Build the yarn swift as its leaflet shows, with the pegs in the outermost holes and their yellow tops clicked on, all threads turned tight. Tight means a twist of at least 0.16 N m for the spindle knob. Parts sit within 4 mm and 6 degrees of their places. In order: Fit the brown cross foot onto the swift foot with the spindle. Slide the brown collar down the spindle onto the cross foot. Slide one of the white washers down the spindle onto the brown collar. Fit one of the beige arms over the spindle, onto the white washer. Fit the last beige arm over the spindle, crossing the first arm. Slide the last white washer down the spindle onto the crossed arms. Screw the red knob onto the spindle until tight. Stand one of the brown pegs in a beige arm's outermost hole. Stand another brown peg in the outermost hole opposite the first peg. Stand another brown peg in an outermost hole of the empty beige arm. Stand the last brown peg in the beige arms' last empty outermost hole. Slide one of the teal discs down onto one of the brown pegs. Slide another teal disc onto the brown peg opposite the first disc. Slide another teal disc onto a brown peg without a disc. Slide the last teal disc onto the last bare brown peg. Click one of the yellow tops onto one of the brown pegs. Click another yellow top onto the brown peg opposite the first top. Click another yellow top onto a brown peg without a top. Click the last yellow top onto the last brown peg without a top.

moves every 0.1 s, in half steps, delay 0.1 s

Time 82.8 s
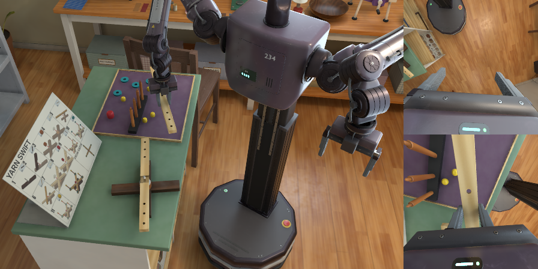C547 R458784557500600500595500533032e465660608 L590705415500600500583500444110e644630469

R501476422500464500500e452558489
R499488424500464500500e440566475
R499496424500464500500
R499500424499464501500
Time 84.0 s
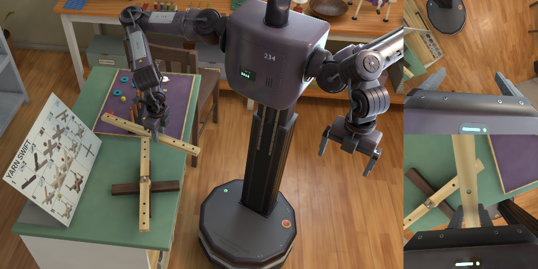C547 R457784508500600500541500591032e435698577 L590705415500600500583500444110e644630469

R501522425499464501500e485516415
R501522425499464501500e489510417
R501520428499466501500e493502418
R501520434499468501500e496490421
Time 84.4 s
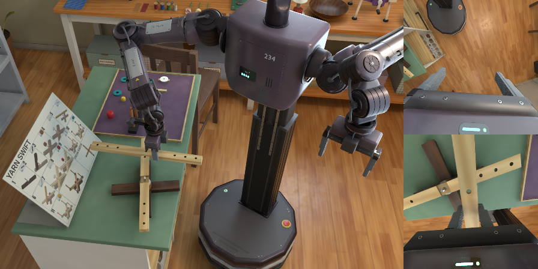C547 R456790490500600500513500599032e432702559 L590705415500600500583500444110e644631470

R501522439499470501500e499486426
R499522452499478501500
R500520469500486500500
R501512487500492500500
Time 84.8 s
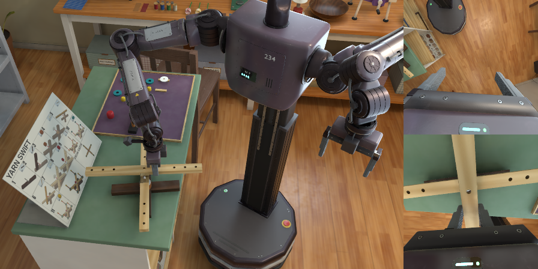C547 R456795478500600500493500600032e431701543 L590706415500600500583500444110e644631470

hold
hold
R500498503
hold
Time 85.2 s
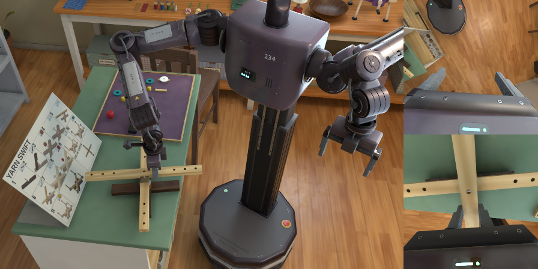C547 R456796477500600500491500600032e432702541 L590705415500600500583500444110e644631470

hold
R500498503
hold
hold
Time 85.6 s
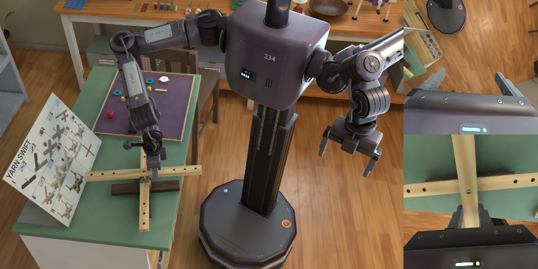C547 R456796477500600500491500600032e432702542 L590705415500600500583500444110e644631470

hold
R499500501
R497504500
R499512501
R499518501
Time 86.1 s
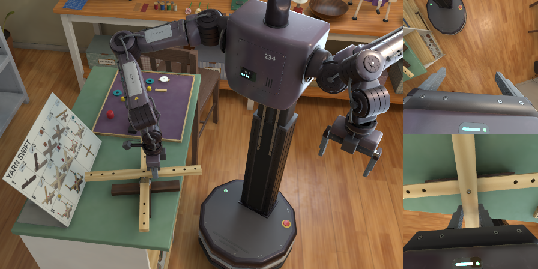C547 R455797477500600500491500600032e432703541 L590705415500600500583500444110e644631470

R501520501
R501522501
R500526503
R500528503
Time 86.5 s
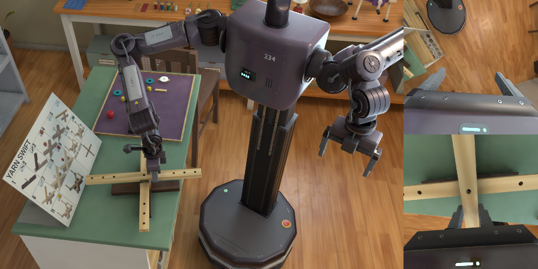C547 R455803477500600500491500600032e432705540 L590705415500600500583500444110e644631470

R501524501
R501516501500500500512
hold
hold
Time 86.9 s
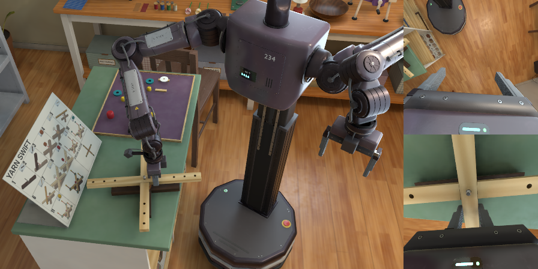C547 R455807477500600501491499600032e433707540 L590705415500600500583500444110e644631470

hold
hold
hold
hold
hold
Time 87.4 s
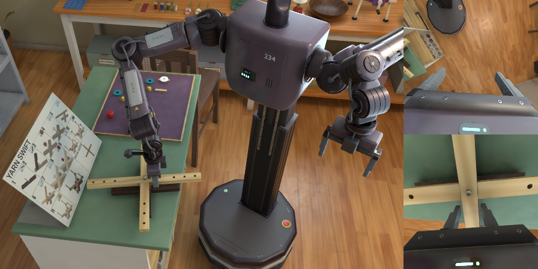C547 R455807477500600500491500600044e433707540 L590705415500600500583500444110e644631470

R500484503
R500468508497502500500
R500460540497504500500
R498462576500506500512
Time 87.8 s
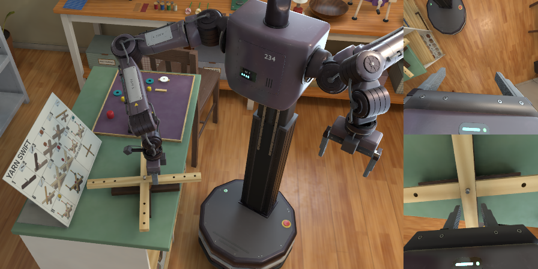C547 R455802480500600499492501600044e432704545 L590706414500600500583500444110e644631470

R497478598500510500500
R497496606500510500500
R497504612501510499500
R497506609501510499500
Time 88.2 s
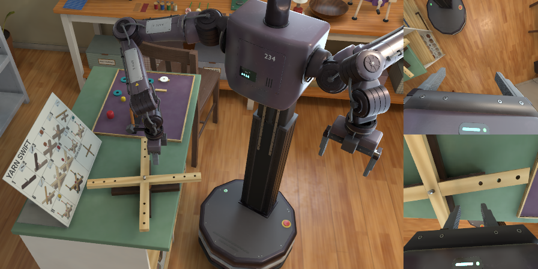C547 R454799503500600499500501600056e432699567 L590705415500600500583500444110e644631470

R496506608500510500500
R497504609500510500500
R498502608500510500500
R497504609500510500500
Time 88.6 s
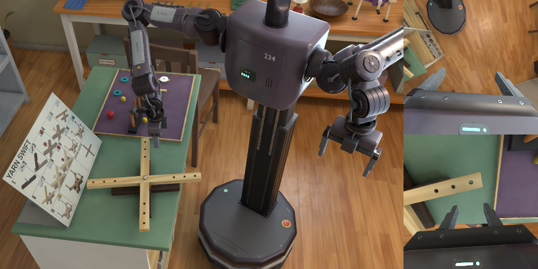C547 R454801527500600500508500600056e440691589 L590705415500600500583500444110e644631470

R497504609500510500500
R497504609500510500500e559448571
R496504608500512500500e564452566
R498504608500512500500e564452554
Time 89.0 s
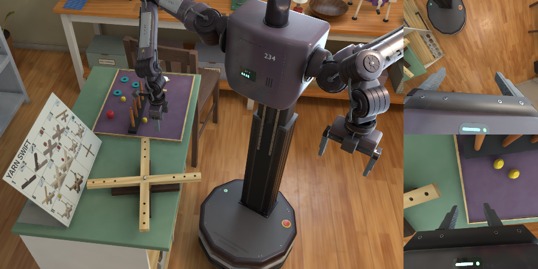C547 R453802551500600500516500599056e454679605 L590705415500600500583500444110e644630469

R498504608500510500500e560450542
R497502609500510500500e556452532
R497502609500510500500e551458525
R498504608500510500500e544466518
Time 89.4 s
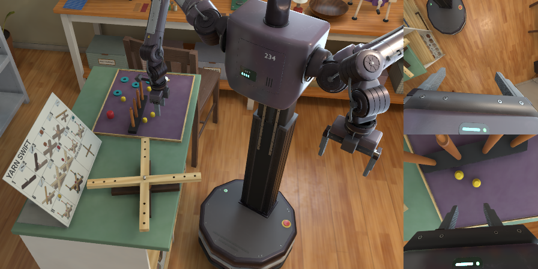C547 R453803575500600500524500597056e466669612 L590705415500600500583500444110e644630469

R497504606500510500500e536472512
R497504609500510500500e534476511
R497504609500512500500
R497504609500512500500
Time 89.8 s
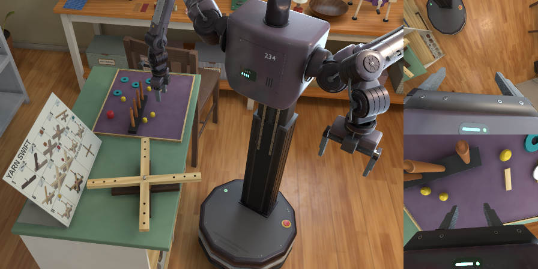C547 R452804596500600500531500595056e472664614 L590706415500600500583500444110e644630469

R497504609500510500500
R497504609501510501500e514502508
R498502605501510501500e514510511
R498502599500510500500e510514510
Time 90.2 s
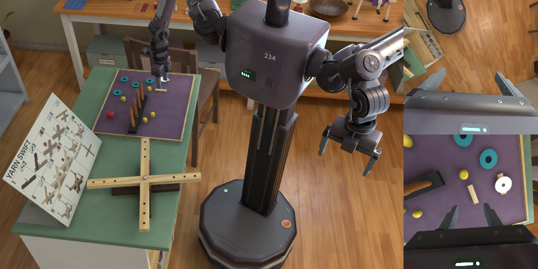C547 R451805623500600500539500592056e477664616 L590705415500600500583500444110e644630469

R498504588500508500500
R499508569500506500500
R499512550500504500500
R499514533501504501500
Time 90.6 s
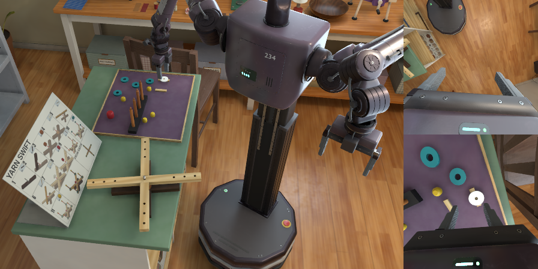C547 R451807639500600499544501590056e477669618 L590705415500600500583500444110e644630469

R500508514
hold
R503498500
hold
hold
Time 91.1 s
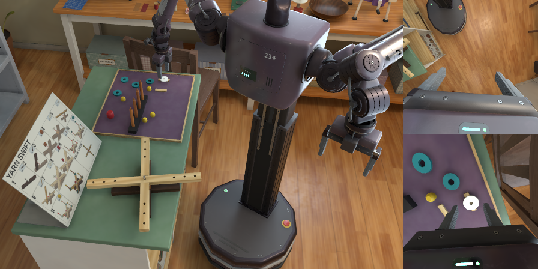C547 R451808641500600500545500589056e477670618 L590705415500600500583500444110e644630469

hold
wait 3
R503508500e506512506
R503520500e516526513
R499524501e530532518
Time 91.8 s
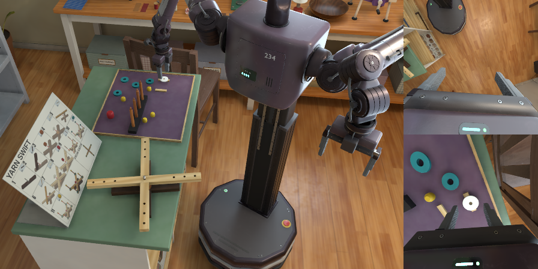C547 R451810641500600500545500589056e478673619 L590705415500600500583500444110e644630469

R501524501e543540522
R503524500e540544519
R504524499e530536512
R504514499e518522507
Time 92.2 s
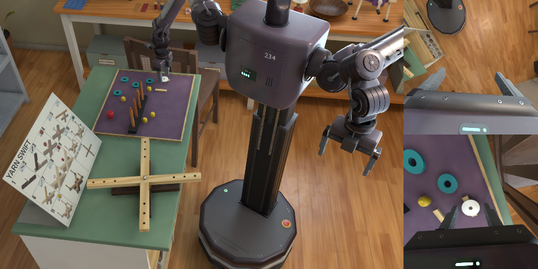C547 R451816641500600500545500589056e486682623 L590705415500600500583500444110e644630469

hold
hold
R500498500500500500496
hold
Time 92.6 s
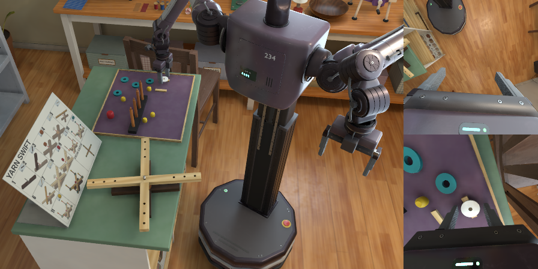C547 R451817641500600500545500589056e487683623 L590705415500600500583500444110e644630469

hold
R501500499
hold
R501498499500500500496
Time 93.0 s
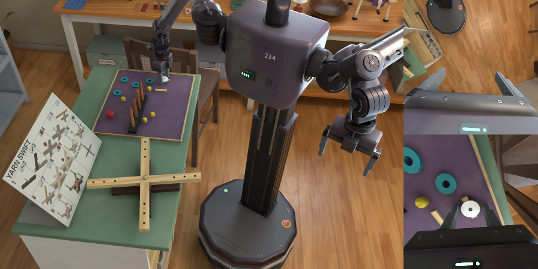C547 R451817641500600500545500589052e487683623 L590705415500600500583500444110e644630469

hold
R503498500500500500496
hold
R501500501500500500496
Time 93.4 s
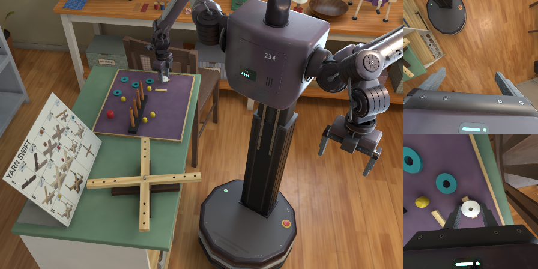C547 R451817641500600500545500589044e487682623 L590705415500600500583500444110e644630469

R500500500
R501498499500500500496
R501498499
hold
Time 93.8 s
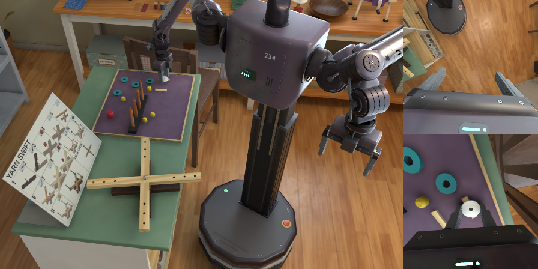C547 R451817641500600500545500589038e487683623 L590705415500600500583500444110e644630469

hold
R501498499500500500496
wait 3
R501492501
R501482496
R502464463
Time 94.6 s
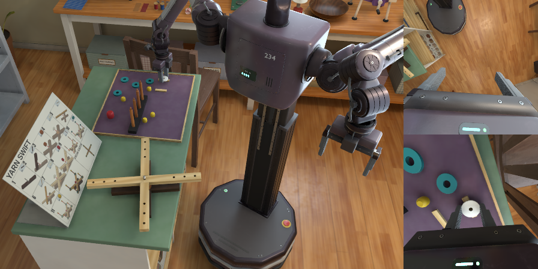C547 R451815641500600500545500589038e487681623 L590705415500600500583500444110e644630469

R499454426
R499464404e499458493
R499480393e480470489
R497488391e469474486
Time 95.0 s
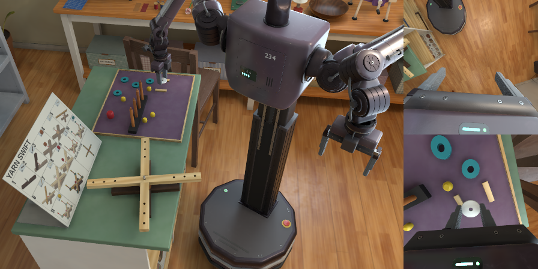C547 R450807621500600500545500589038e486672622 L590705415500600500583500444110e644630469

R497490391e460482483
R500490391e467494488
R500490391e476506493
R499488393e473514493
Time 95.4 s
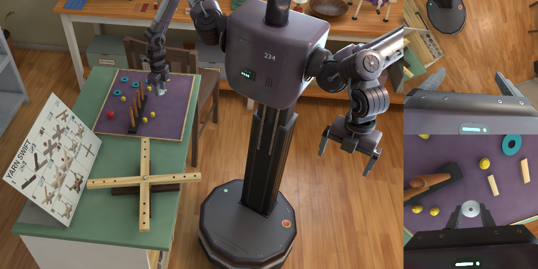C547 R449806600500600500545500589038e481670619 L590705415500600500583500444110e644630469

R499488393e463520489
R499488393e456526485
R497488391e452532481
R499490393e445536474
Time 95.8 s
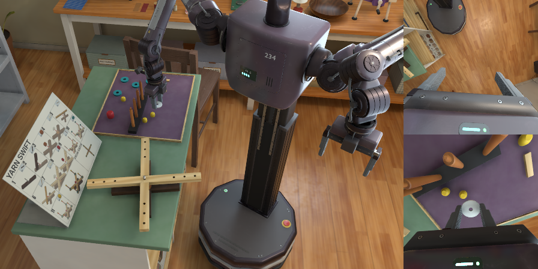C547 R448803576500600500545500589038e473674617 L590705415500600500583500444110e644630469

R499490393
R499488393
R500488391
R500488391
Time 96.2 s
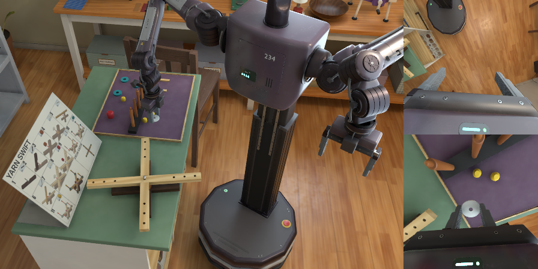C547 R447801548500600500545500589038e454684606 L590705415500600500583500444110e644631469

R499488393
R499488395
R499488393
R499490393e445520399
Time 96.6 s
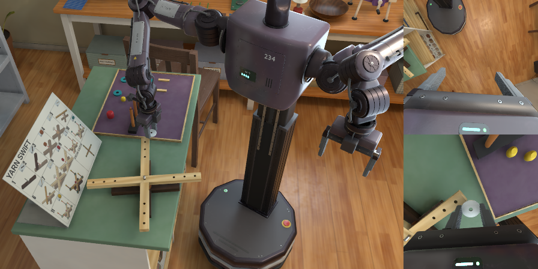C547 R446798524500600500545500589038e440691588 L590705415500600500583500444110e644631470

R500490394e455512392
R499488393
R500488394
R499490395499500501500
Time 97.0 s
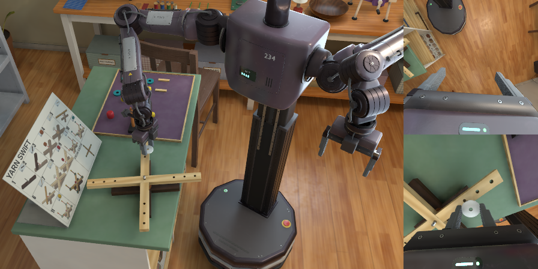C547 R445796500500600500545500589038e431693564 L590705415500600500583500444110e644630469

R499492401
R500494414
R501498431
R499506452e505504443
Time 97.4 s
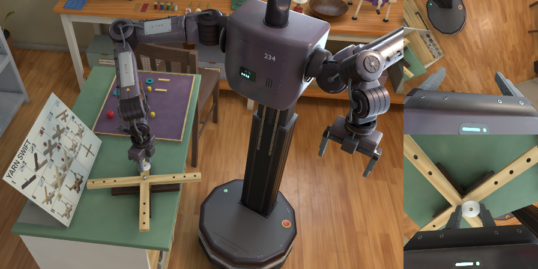C547 R445795482500600500545500589038e430695549 L590706415500600500583500444110e644630470

R500514469e504500462
R500510486e503502480
Re501504493
hold
